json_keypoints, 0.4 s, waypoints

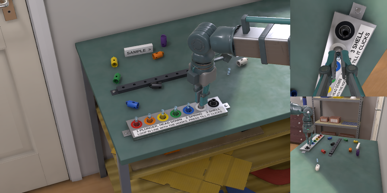R 494 -337 49, 0 0 -100, -51 86 0, 8. Base. Camera 742 738 1059, -5 -74 -67, -99 11 -5
{"arm": {"points": [494.7, -337.0, 169.1, 501.5, -348.7, 49.0, 487.2, -324.8, 49.1]}, "base": [0.0, 0.0, 0.000]}

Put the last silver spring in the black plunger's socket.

{"arm": {"points": [494.0, -337.7, 173.1, 503.1, -353.3, 53.0, 484.2, -321.6, 53.1]}, "base": [-0.2, -0.1, 0.000]}
